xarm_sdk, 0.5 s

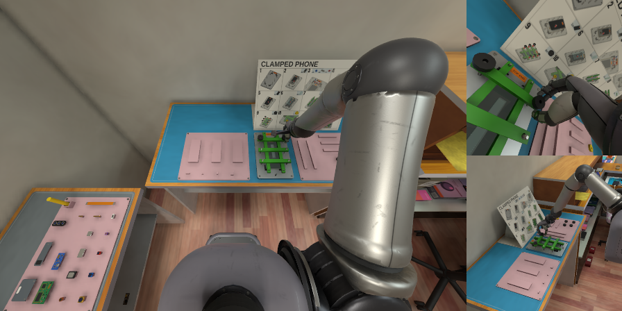R 542 -229 54, -2 0 -100, 98 -20 -2, 25, tips 9 20 104, 20 57 105, 5 58 105, -8 35 47. Base. Head 0 59. Camera 119 0 602, 51 0 -86, 0 -100 0
arm.set_servo_cartesian([541.5, -229.1, 53.9, -179.1, 0.2, 78.7])
arm.set_gripper_position(268)
arm.move_thumb(8.8, 19.6, 103.7)
arm.move_index(20.4, 57.0, 105.3)
arm.move_middle(4.6, 58.2, 105.0)
arm.move_ring(-8.2, 34.9, 47.1)
base.move(0.0, 0.0, 0.0)
head.move(0.1, 59.0)

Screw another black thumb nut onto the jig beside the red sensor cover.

arm.set_servo_cartesian([543.3, -228.4, 55.8, -180.0, 0.0, 145.1])
arm.set_gripper_position(301)
arm.move_thumb(10.3, 18.0, 103.6)
arm.move_index(20.5, 59.5, 104.5)
arm.move_middle(4.5, 60.1, 105.0)
arm.move_ring(-8.2, 33.9, 51.1)
base.move(0.1, 0.0, 0.0)
